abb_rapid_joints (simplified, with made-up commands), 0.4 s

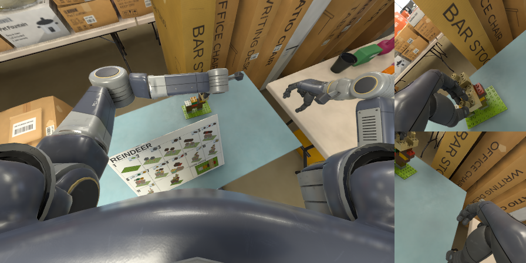R joints 90 56 -73 99 70 -75 -22, 443 -399 1018, 0 0 -100, 94 34 0, 61, tips 15 8 124, 24 85 126, 6 84 125, -10 40 66, -21 39 59. L joints 1 71 -92 77 34 -91 99, 528 -33 967, 3 3 -100, -94 -34 -4, 8, tips 15 -32 124, 24 -55 126, 6 -56 126, -10 -43 56, -22 -42 51. Torso joints 671. Base. Head 0 66. Camera 93 -2 1509, 41 0 -91, 0 -100 0
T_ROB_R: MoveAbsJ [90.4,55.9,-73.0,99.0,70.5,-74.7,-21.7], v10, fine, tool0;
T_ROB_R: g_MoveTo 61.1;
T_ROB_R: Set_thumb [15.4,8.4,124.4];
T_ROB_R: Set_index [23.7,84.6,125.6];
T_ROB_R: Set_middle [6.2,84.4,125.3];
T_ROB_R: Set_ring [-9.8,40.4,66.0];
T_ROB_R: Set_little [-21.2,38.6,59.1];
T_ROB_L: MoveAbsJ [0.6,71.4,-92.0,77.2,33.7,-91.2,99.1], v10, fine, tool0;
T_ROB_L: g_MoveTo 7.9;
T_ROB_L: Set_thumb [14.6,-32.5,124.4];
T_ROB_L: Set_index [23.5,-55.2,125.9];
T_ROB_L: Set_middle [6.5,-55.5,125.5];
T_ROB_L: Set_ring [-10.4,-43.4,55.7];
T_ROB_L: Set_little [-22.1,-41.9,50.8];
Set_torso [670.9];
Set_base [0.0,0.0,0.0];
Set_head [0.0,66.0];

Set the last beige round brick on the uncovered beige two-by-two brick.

T_ROB_R: MoveAbsJ [90.5,55.9,-73.0,99.1,70.5,-74.7,-21.7], v10, fine, tool0;
T_ROB_R: g_MoveTo 61.0;
T_ROB_R: Set_thumb [15.3,8.7,124.4];
T_ROB_R: Set_index [23.7,84.7,125.6];
T_ROB_R: Set_middle [6.3,84.3,125.4];
T_ROB_R: Set_ring [-9.9,40.2,65.9];
T_ROB_R: Set_little [-20.8,38.9,59.5];
T_ROB_L: MoveAbsJ [0.9,72.4,-90.6,78.3,34.5,-92.8,98.6], v40, fine, tool0;
T_ROB_L: g_MoveTo 15.7;
T_ROB_L: Set_thumb [14.6,-27.8,124.5];
T_ROB_L: Set_index [23.7,-60.0,126.0];
T_ROB_L: Set_middle [6.8,-60.0,125.6];
T_ROB_L: Set_ring [-10.2,-42.9,55.7];
T_ROB_L: Set_little [-21.4,-41.1,50.8];
Set_base [-0.1,0.1,0.0];
